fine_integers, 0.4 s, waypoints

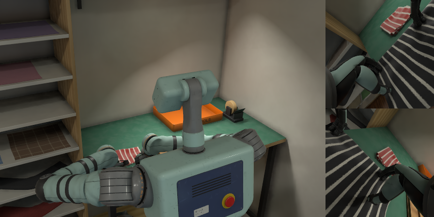R 537 -61 18, -9 0 -100, 100 -1 -9, 54, tips 13 7 104, 18 74 105, 4 73 105. L 535 116 17, -10 0 -99, -99 1 10, 49, tips 13 -8 105, 18 -70 105, 3 -69 106. Base. Camera -703 543 1013, 78 -44 -44, -48 -88 2
53670,-6077,1774,-21818,-21686,1087,5449,1281,659,10407,1779,7424,10506,351,7313,10496,53493,11602,1661,21574,-21761,-1075,4899,1266,-804,10476,1799,-7005,10489,314,-6920,10553,0,0,0

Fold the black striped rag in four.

54775,-6093,1501,-21752,-21604,1194,5502,1316,610,10478,1772,7176,10541,351,7699,10534,54340,11582,1397,21591,-21754,-1203,5375,1265,-795,10476,1809,-7097,10513,421,-7661,10644,-41,41,0
